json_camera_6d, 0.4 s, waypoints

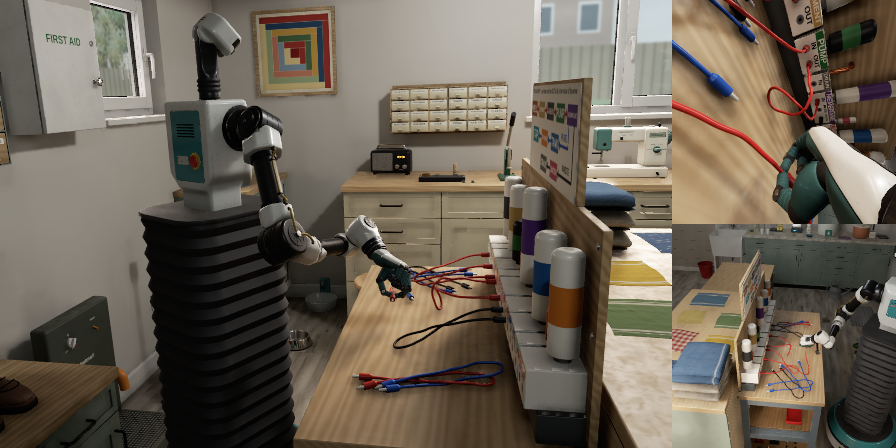R 160 205 1531, -10 93 -36, 97 1 -26, 0, tips 18 36 106, 20 49 107, 7 45 61, -10 43 55, -22 43 50. Base. Camera 593, -4 -97 -22
{"arm": {"position": [0.160, 0.205, 1.531], "rotation": [0.238, 0.375, 0.896, 0.966, 0.005, -0.259], "gripper": 0.000, "thumb": [0.018, 0.036, 0.106], "index": [0.020, 0.049, 0.107], "middle": [0.007, 0.045, 0.061], "ring": [-0.010, 0.043, 0.055], "little": [-0.022, 0.043, 0.050]}, "base": [0.000, 0.000, 0.000]}

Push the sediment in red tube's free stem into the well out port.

{"arm": {"position": [0.244, 0.173, 1.600], "rotation": [-0.170, 0.377, 0.910, 0.972, -0.089, 0.218], "gripper": 0.000, "thumb": [0.020, 0.056, 0.093], "index": [0.024, 0.030, 0.091], "middle": [0.007, 0.045, 0.062], "ring": [-0.010, 0.044, 0.055], "little": [-0.022, 0.043, 0.051]}, "base": [0.000, 0.000, 0.000]}
